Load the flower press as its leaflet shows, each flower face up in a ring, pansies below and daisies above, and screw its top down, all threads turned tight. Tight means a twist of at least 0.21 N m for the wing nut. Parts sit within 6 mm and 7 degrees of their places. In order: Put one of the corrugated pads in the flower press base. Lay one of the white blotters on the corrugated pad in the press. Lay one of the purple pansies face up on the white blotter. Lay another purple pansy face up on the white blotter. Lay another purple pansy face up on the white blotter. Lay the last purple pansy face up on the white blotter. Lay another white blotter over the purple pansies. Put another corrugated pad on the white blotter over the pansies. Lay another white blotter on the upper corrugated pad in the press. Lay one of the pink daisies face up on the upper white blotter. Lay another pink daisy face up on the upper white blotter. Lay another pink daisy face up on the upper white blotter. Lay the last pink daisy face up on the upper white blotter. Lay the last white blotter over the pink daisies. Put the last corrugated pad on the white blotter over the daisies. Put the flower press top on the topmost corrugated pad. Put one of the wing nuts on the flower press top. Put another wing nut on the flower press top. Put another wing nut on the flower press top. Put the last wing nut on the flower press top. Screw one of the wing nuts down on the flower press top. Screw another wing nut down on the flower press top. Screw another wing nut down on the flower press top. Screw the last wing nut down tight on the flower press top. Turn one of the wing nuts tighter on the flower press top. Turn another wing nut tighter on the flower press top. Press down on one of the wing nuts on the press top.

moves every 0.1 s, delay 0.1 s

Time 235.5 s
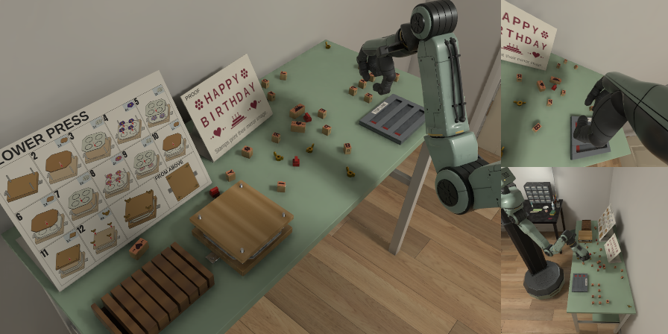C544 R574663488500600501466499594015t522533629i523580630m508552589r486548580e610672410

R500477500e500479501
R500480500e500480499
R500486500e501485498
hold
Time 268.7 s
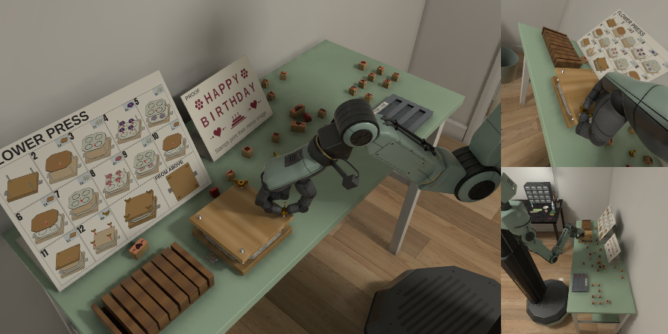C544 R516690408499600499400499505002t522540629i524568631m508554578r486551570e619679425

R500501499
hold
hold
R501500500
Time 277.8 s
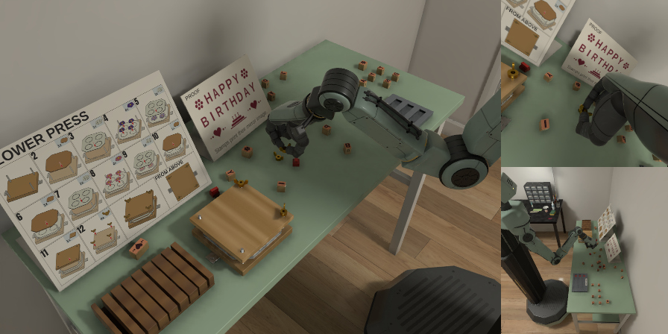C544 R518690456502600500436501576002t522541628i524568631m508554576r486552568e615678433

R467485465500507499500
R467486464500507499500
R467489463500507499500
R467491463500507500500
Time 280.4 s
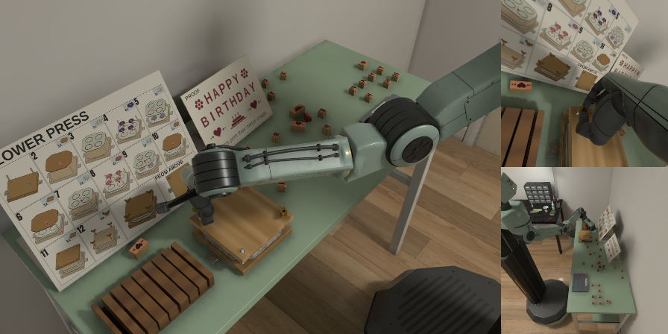C544 R473689407505600503467499594001t522541629i525568631m508554576r486552568e566631404

R499504500
R500502501
R500501501
R500501500
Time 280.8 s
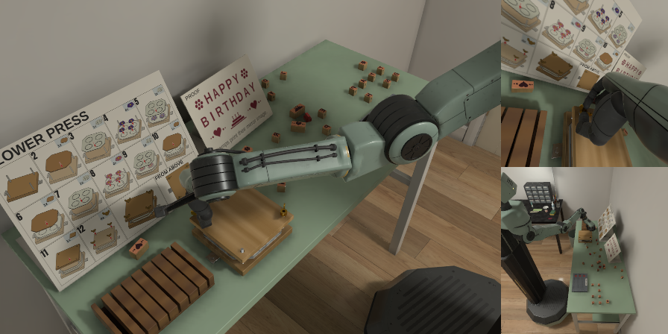C544 R472691407504600503467499594001t522541629i525568631m508554576r486552568e566631404

hold
R500501499
R501501499
R501501500
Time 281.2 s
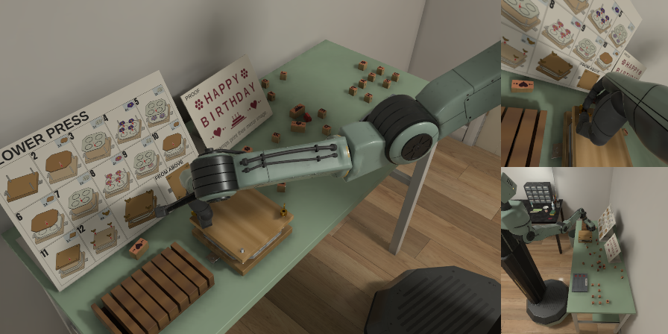C544 R472691407504600503467499594001t522541629i525568631m508554576r486552568e566631404

hold
R500502501
R500503500
hold
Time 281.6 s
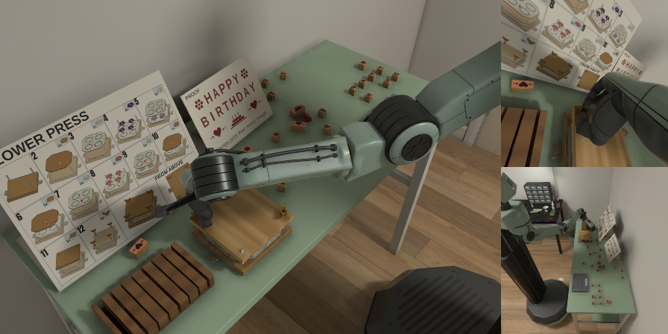C544 R472691407504600503467499594001t522541629i525568631m508554576r486552568e566631404

hold
hold
R500500500
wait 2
Rt503507497
R500500500
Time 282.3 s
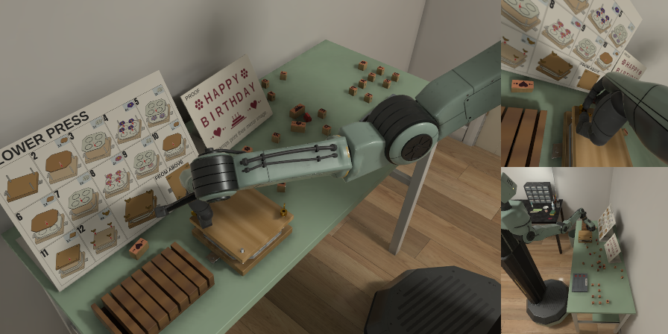C544 R472691407504600503467499594001t522541629i525568631m508554576r486552568e566631404

hold
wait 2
Rt501505498i500495497
Rt500501499i500498499
Rt500499500i500501500
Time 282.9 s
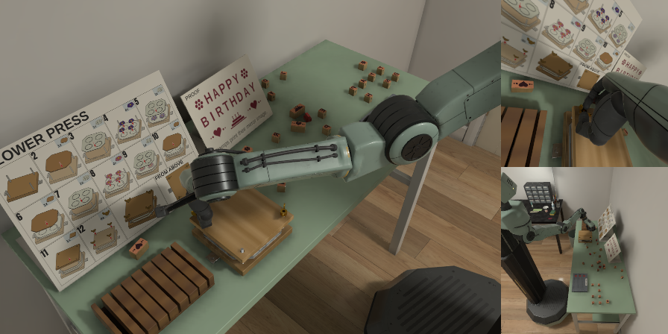C544 R472691407504600503467499594002t522540629i525568631m508554576r486552568e566631404

hold
Rt500499500i500501500
Rt500499500i500501500
Rt501496500i500504500
Rt500492500i499510499m500499504r500498504
Rt500491500i498510499m500498508r500497507
Rt500495500m500498509r500497508
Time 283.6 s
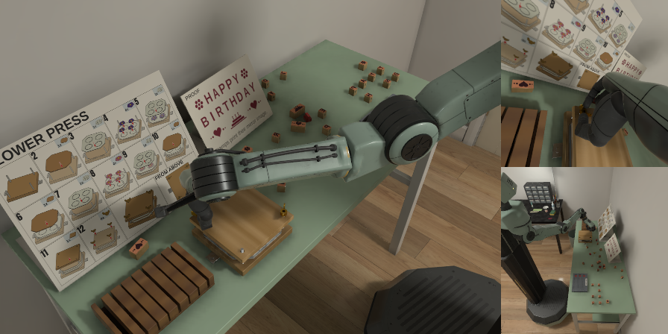C544 R472691407504600503467499594011t523534629i525576631m508553578r486550569e566631404

Rt500499500m499500508r500499507
Rt500502500m499500506r500500505
R500497500
R500488500m500500502r500500502
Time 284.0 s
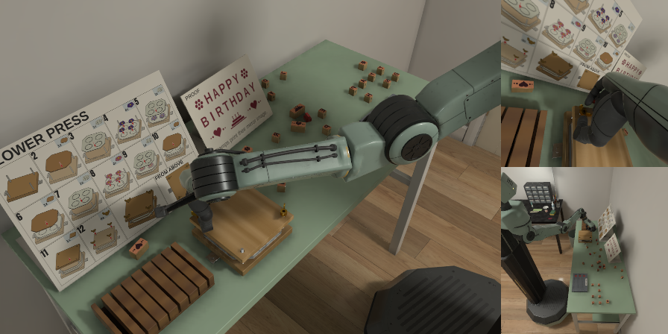C544 R472691407504600503467499594016t522531629i523580630m508552587r486548578e566631404

R501482501499498500500
R502485504498492499500
R505491508498486498500
R508495513498482499500
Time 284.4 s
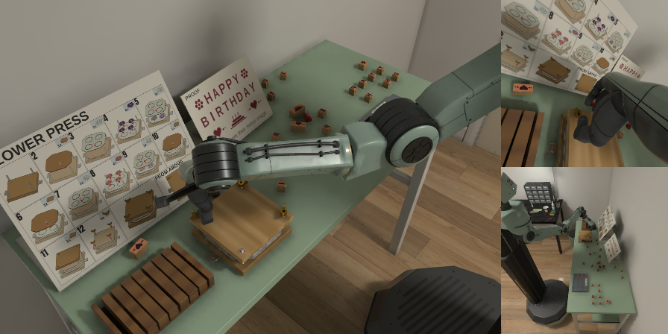C544 R473685408505600501459501591015t522532629i523581630m508552589r486548579e569638407

R511497517498481499500
R513499521498481498500
R514500523498482498500
R515501525498482499500
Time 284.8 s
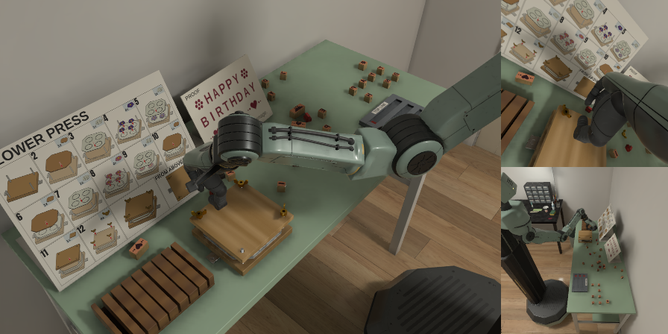C544 R477683414507600500437504578015t522532629i523581630m508552589r486548579e576649413

R516502526498482499500
R518502526498482499500
R518502526499482500500
R518503527499481500500
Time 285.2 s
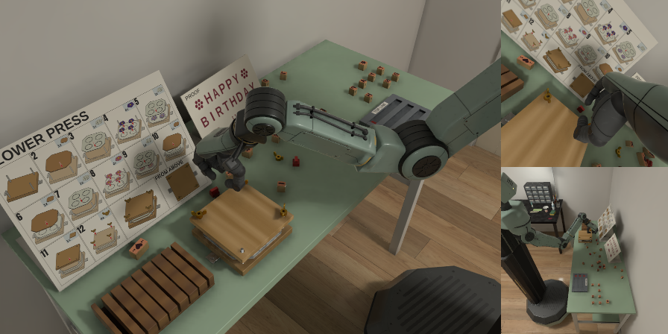C544 R484684425508600499418507557015t522532629i523581630m508552589r486548579e585659422

R518504527498481499500
R519505527498482499500
R519506527499482500500
R519507527499482500500
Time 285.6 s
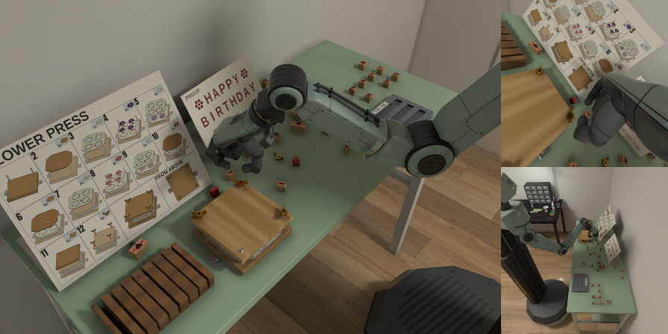C544 R492686437508600500405508532015t522532629i523581630m508552589r486548579e593667432

R519507527498482500500
R519507527498482501500
R520508527499482501500
R520508527499482501500
